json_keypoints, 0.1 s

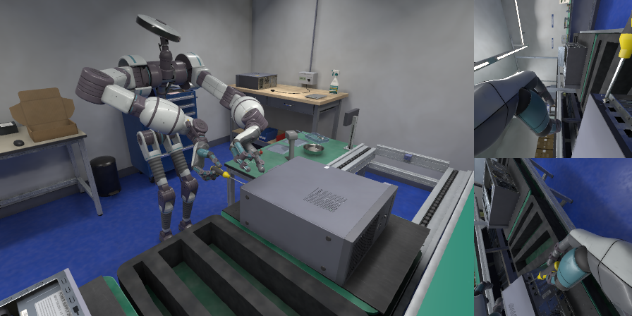R 830 -243 1014, 99 7 -9, -3 -63 -78, 14, tips 21 40 153, 34 73 154, 8 75 154. L 1055 -261 1108, 83 -28 -48, 13 94 -32, 24, tips 21 -27 153, 22 -89 155, 9 -54 93. Base. Camera 1582 -840 1496, -66 63 -41, 69 72 -1
{"right": {"points": [710.5, -251.7, 1025.0, 830.2, -232.7, 1026.9, 829.2, -254.1, 1000.4], "thumb": [21.4, 39.7, 152.9], "index": [33.6, 73.4, 154.0], "middle": [8.4, 75.0, 153.8]}, "left": {"points": [954.5, -227.6, 1165.9, 1057.3, -240.0, 1101.4, 1051.8, -281.2, 1115.5], "thumb": [21.3, -27.3, 153.3], "index": [22.0, -88.8, 154.7], "middle": [8.7, -54.4, 92.9]}, "base": [0.0, 0.0, 0.000]}

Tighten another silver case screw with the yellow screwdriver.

{"right": {"points": [711.8, -252.0, 1023.3, 831.5, -238.0, 1021.3, 830.7, -249.5, 1004.3], "thumb": [23.1, 58.8, 146.9], "index": [31.9, 63.0, 150.4], "middle": [8.5, 67.2, 151.0]}, "left": {"points": [953.7, -227.9, 1166.1, 1056.5, -240.5, 1101.6, 1051.1, -281.4, 1115.7], "thumb": [21.5, -27.6, 153.4], "index": [21.8, -88.7, 154.7], "middle": [8.6, -54.0, 92.7]}, "base": [0.0, -0.2, 0.000]}
